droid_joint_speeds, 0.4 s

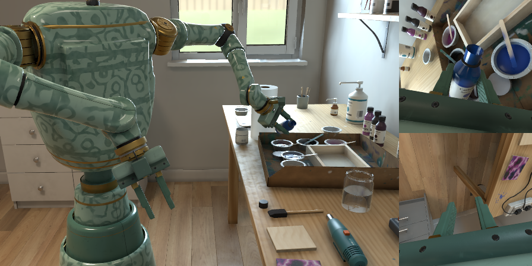R joints 98 40 -117 111 -145 63 -79, 520 -157 163, 47 12 -88, 42 84 34, 35. L joints 59 92 -97 113 35 -78 -105, 348 617 132, 36 68 -64, 1 -69 -73, 40. Torso joints 353. Camera 1085 -611 566, -67 68 -31, 71 70 -1

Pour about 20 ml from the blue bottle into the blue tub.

[0.00, 0.00, 0.00, 0.00, 0.00, 0.00, 0.00, 0.68, 0.00, 0.00, 0.00, 0.00, 0.00, 0.00, 0.00, 0.70, 0.000]
